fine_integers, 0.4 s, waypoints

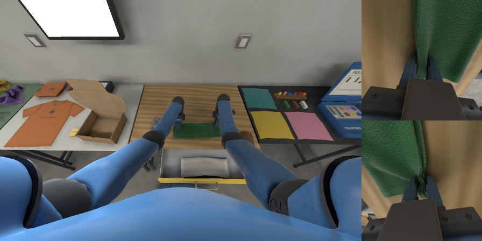R 599 -274 817, -20 0 -98, 98 0 -20, 21. L 579 18 816, -19 1 -98, -98 0 19, 24. Base. Head 0 56. Camera 101 0 1601, 56 0 -83, 0 -100 0
59906,-27420,81711,-21205,-21176,2152,2073,57850,1756,81631,21171,-21272,-2122,2390,0,0,0,7,9775

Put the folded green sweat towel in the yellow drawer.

59502,-27516,81618,-21204,-21174,2166,948,57444,1806,81510,21161,-21273,-2152,1100,-1,6,1,14,9770
